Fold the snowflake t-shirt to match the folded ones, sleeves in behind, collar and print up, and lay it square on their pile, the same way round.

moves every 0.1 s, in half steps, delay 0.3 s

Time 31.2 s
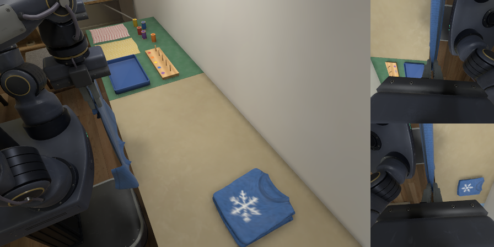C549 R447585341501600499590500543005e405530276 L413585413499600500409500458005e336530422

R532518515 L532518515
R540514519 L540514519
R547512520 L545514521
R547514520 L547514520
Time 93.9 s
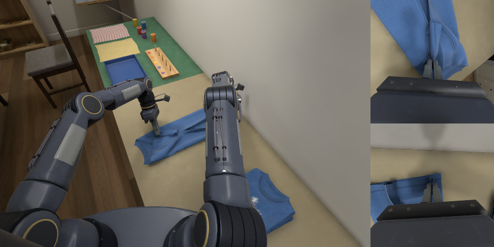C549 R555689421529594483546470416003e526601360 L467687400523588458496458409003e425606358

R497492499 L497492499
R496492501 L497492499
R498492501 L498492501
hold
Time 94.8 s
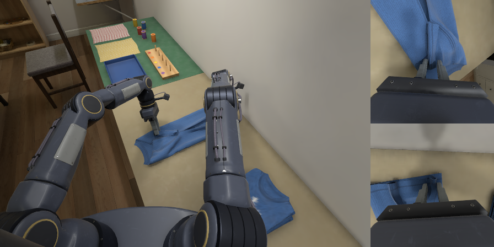C549 R555688421529594483546470416024e526601360 L467685401523588458496458409024e425605358

R491494514511500506500 L496474510504500500500
R489492515513500506500 L497472508506500504500
R489488515514500507500 L496472506509500505500
R489488511511500506500 L496470501510500504500
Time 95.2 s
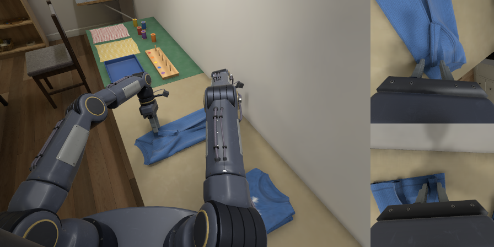C549 R554688423528595486547474416024e526600360 L466683404523588458496458409039e427607358

R490484506510500504500 L496468501511500506500
R487478505510500504500 L496468501511500506500
R486472503508500503500 L496468501511500506500
R487468501508500503500 L496468501513500506500
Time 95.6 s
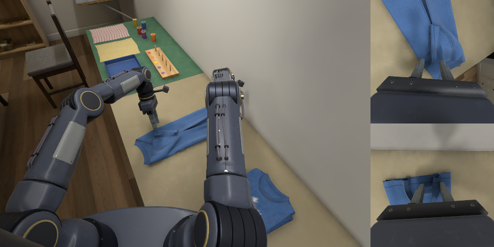C549 R551686427523597495548484413040e527595360 L466677406520591464497464407040e425600357

R486464501508498503500 L496470501510500504500
R485458500506498504500 L496472501510500504500
R484460498506500504500 L498476501510500504500
R486460497506500504500 L498476501510502504500
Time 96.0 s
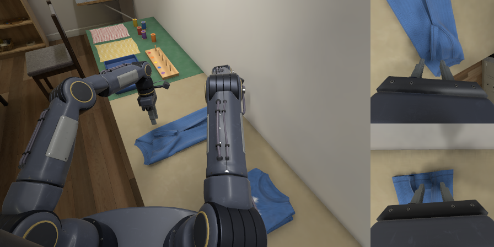C549 R549681428520598501548491413040e526588358 L465671407515595472498472404040e424590356

R487460494505500502500 L498478501509500505500
R487462494505500502500 L497482499506500504500
R490470496 L497486499505500502500
R494480496503500501500 L499490498
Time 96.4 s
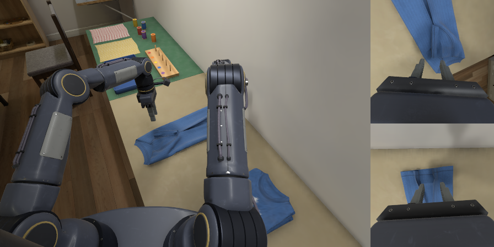C549 R546674429517598506549496413040e525579355 L465666407513597478499478402040e423583354

hold
hold
hold
L510500494503496501540
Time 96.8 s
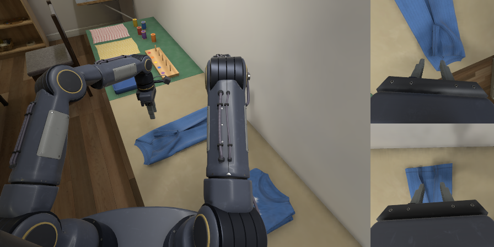C549 R544667428516598508549500413040e525573353 L465663408510598482499482402040e423579353

L523500489503492503540
L533500487504488505540
L533502487504486505540
L537506485505486502540
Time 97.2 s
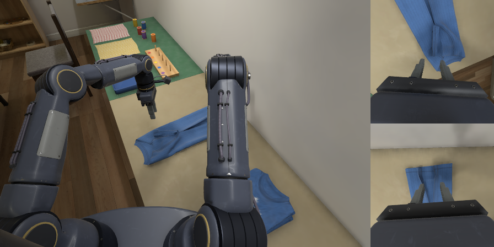C549 R544667428516598509549500413040e525573353 L465663408510598483501483402040e423579353

L538508487505484502530
L540512488506484504500
L542516487507482506500
L539518491507482506500
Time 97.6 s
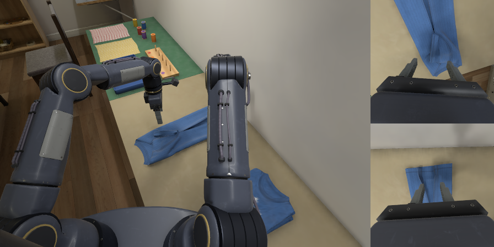C549 R544667428516598509549500413040e525573353 L473664405508599487510486402084e428577352

L540522493506480504500
L535526495506480504500
R497498499 L535528497507482506500
L532528500507482506500
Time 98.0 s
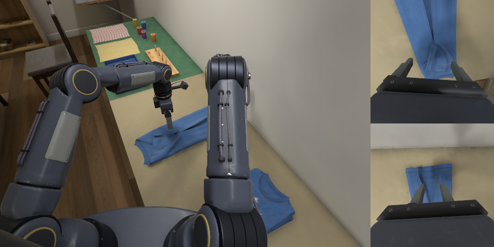C549 R544667428516598509549500413040e525573353 L482667403506599492523491403100e435577351

L531530503506482504500
L526530505506482504500
L521532504506484504500
L519536505503490503500
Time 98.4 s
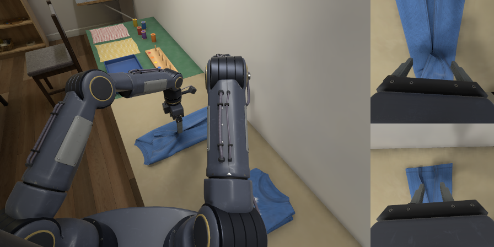C549 R544667428516598509549500413040e525573353 L490673403503600496537496407100e443580350

L516538507503494501500
L513542506
L510542504
L505528502
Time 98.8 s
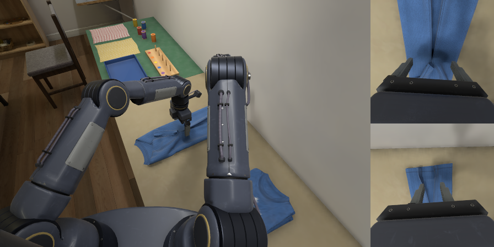C549 R544667428516598509549500413040e525573353 L495680405500600500547500412100e450587350

hold
hold
hold
hold
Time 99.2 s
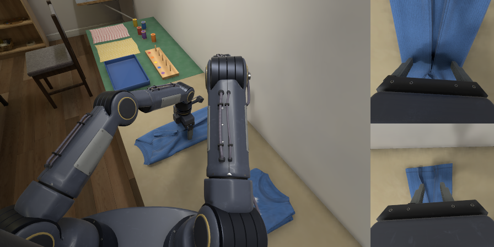C549 R544667428516598509549500413040e525573353 L497689406500600500548500412100e454596350

L497500499
hold
L497502499
L499502496
L499504496
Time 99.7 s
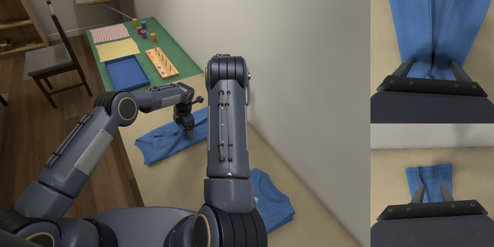C549 R544667428516598509549500413040e525573353 L497689406500600501548501412100e454596350

hold
L497502499
L497502499
L499502496
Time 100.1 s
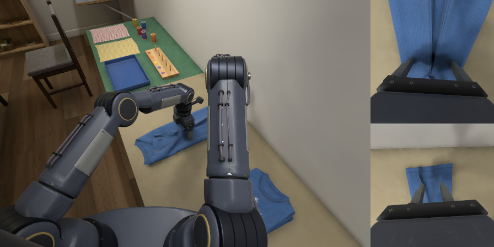C549 R544667428516598509549500413040e525573353 L497690406500600501548501412100e454597350

L499502496
L499502498
L497502499
hold
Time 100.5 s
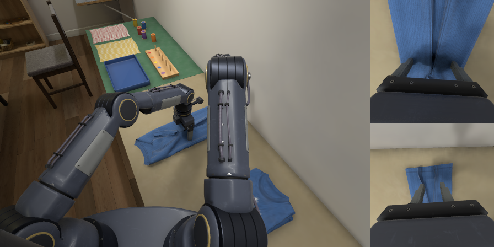C549 R544667428516598509549500413040e525573353 L497690406500600500548501412100e454597350

hold
L499500496
hold
hold
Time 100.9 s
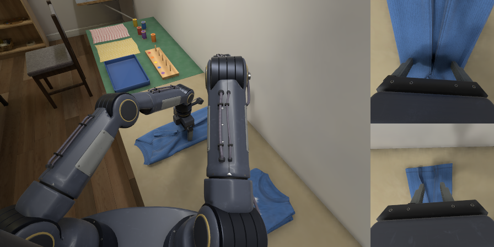C549 R544667428516598509549500413040e525573353 L497691406500600500548501412100e454598350

L497502499
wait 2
L497500497
L494502496
L489502494500502500500
L484502491
